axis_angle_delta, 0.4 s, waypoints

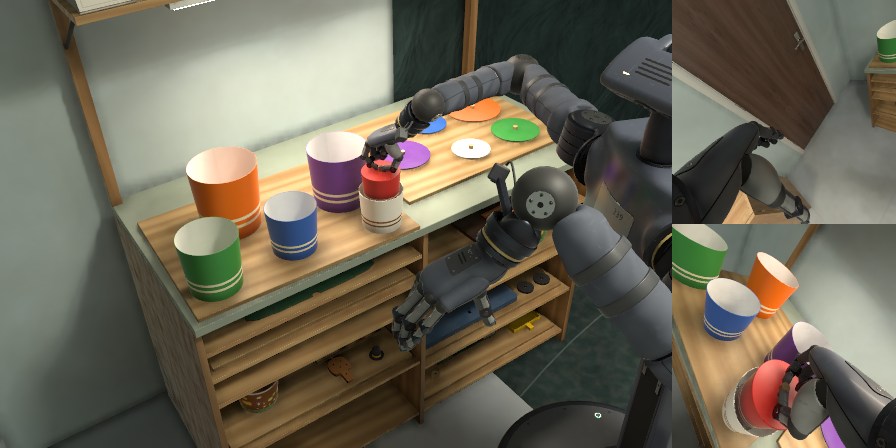R 475 -451 162, 3 -3 -100, 82 -57 4, 2, tips 18 34 106, 18 58 108, 7 45 63, -10 43 55, -22 42 51. L 520 322 406, 0 0 -100, -100 0 0, 96, tips 15 12 123, 21 -106 124, 4 -106 125, -13 -107 122, -28 -104 102. Base. Camera 705 957 1056, -6 -80 -59, -99 12 -6

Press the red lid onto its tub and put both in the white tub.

right position: 0.0 0.0 -5.8; rotation: 0.06 -0.97 0.23 0.1; gripper: 0.0; thumb: 0.0 0.3 -0.2; index: 0.0 -0.5 -0.2; middle: 0.0 0.0 0.0; ring: 0.0 0.0 0.0; little: 0.0 0.0 0.0
left position: 0.0 0.0 0.0
base: 0.0 0.0 0.0
